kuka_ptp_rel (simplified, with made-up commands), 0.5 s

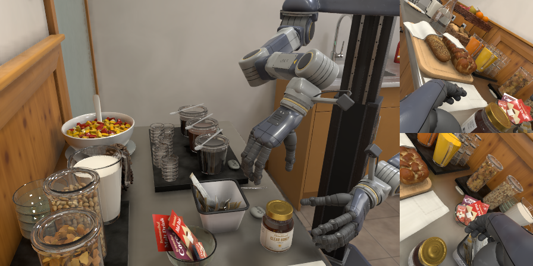R joints -3 77 -63 49 28 -87 68, 673 -19 171, -1 0 -100, 91 -41 -1, 80, tips 15 -1 125, 21 94 125, 4 94 125, -12 95 122, -27 93 108. L joints 36 23 -59 73 31 -7 69, 647 71 74, 51 -82 -25, -85 -53 0, 96, tips 15 9 124, 21 -103 125, 4 -103 125, -13 -104 122, -28 -102 103. Torso joints 677. Camera 1286 214 546, -75 -52 -41, -57 82 0

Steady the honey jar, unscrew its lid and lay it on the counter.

R: PTP_REL {A1 0.03, A2 0.00, A3 0.01, A4 0.06, A5 0.00, A6 -0.05, A7 -0.01}
R: GRIP(80.2)
L: PTP_REL {A1 -0.25, A2 -0.05, A3 -0.01, A4 -0.50, A5 0.00, A6 0.50, A7 -0.01}
